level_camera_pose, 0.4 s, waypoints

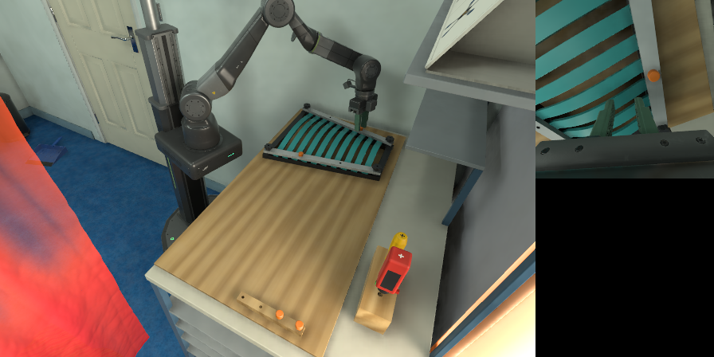R 371 651 1033, 9 99 -10, 78 0 63, 29. Base. Camera 745, 1 67 74, 100 -1 0
R593663508509599490578500563029 B500500500

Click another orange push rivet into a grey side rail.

R579662472509598485585500553032
